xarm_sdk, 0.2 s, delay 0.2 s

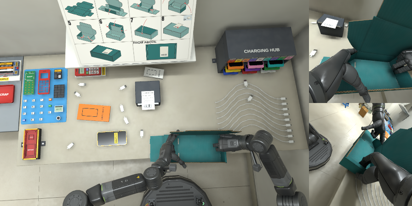R 442 -198 852, 3 -3 -100, 2 100 -3, 9, tips 16 36 124, 23 59 124, 6 59 123, -10 43 54, -22 42 51. L 445 -5 871, 4 -77 -64, -98 -16 13, 96, tips 8 33 111, 25 -129 112, 4 -124 122, -9 -33 67, -20 -34 63. Base. Camera 421 125 1984, 22 -1 -98, -6 -100 0
right.set_servo_cartesian([441.8, -198.2, 851.9, -178.3, 1.6, 178.8])
right.set_gripper_position(75)
right.move_thumb(15.8, 35.6, 123.8)
right.move_index(23.0, 59.3, 123.6)
right.move_middle(6.1, 58.9, 122.8)
right.move_ring(-10.3, 43.5, 54.3)
right.move_little(-22.2, 42.1, 50.9)
left.set_servo_cartesian([444.7, -5.3, 870.7, 168.2, -49.4, -71.4])
left.set_gripper_position(850)
left.move_thumb(8.5, 32.5, 111.4)
left.move_index(25.2, -128.9, 111.6)
left.move_middle(4.3, -124.2, 121.8)
left.move_ring(-9.4, -33.1, 66.8)
left.move_little(-19.6, -33.6, 62.5)
base.move(0.0, 0.0, 0.0)

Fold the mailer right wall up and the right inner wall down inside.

right.set_servo_cartesian([443.9, -195.9, 844.5, -178.4, 0.1, 180.8])
right.set_gripper_position(0)
right.move_thumb(16.6, 46.1, 120.6)
right.move_index(22.9, 59.4, 123.6)
right.move_middle(6.1, 59.9, 123.8)
right.move_ring(-10.8, 42.8, 56.1)
right.move_little(-21.5, 42.1, 51.1)
left.set_servo_cartesian([438.7, -2.5, 867.2, 169.0, -49.6, -70.0])
left.set_gripper_position(846)
left.move_thumb(2.5, 28.8, 112.3)
left.move_index(25.5, -127.6, 112.8)
left.move_middle(4.2, -121.0, 123.1)
left.move_ring(-9.6, -32.9, 67.1)
left.move_little(-18.3, -33.8, 62.9)
